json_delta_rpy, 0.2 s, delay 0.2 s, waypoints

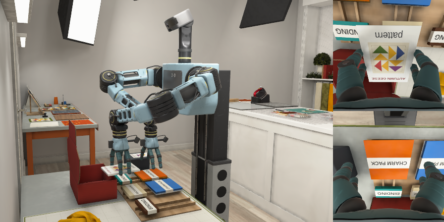R 193 -69 85, 0 0 -100, -1 100 0, 112, tips 19 -79 123, 19 79 124, -19 79 124, -19 -79 124. L 383 50 123, -1 1 -100, -3 100 1, 104, tips 19 60 132, 19 -60 132, -19 -60 132, -19 60 132. Base. Camera 759 1309 552, -42 -90 -14, -91 42 1

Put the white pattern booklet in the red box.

{"right": {"position": {"x": -0.1, "y": -0.5, "z": 0.0}, "thumb": {"thumb_x": 0.0, "thumb_y": 0.3, "thumb_z": 0.6}, "index": {"index_x": 0.0, "index_y": -0.1, "index_z": -0.4}, "middle": {"middle_x": 0.0, "middle_y": -0.1, "middle_z": -0.4}, "ring": {"ring_x": 0.0, "ring_y": 0.1, "ring_z": -0.3}}, "left": {"position": {"x": 76.1, "y": -75.9, "z": -3.8}, "rotation": {"roll": -0.4, "pitch": -0.6, "yaw": 0.0}, "grip": 0.80, "thumb": {"thumb_x": 0.0, "thumb_y": -6.7, "thumb_z": 1.8}, "index": {"index_x": 0.0, "index_y": 11.9, "index_z": 2.8}, "middle": {"middle_x": 0.0, "middle_y": 11.9, "middle_z": 2.8}, "ring": {"ring_x": 0.0, "ring_y": -12.5, "ring_z": 2.9}}, "base": {"forward": -0.2, "left": -0.1, "turn_left": 0.0}}
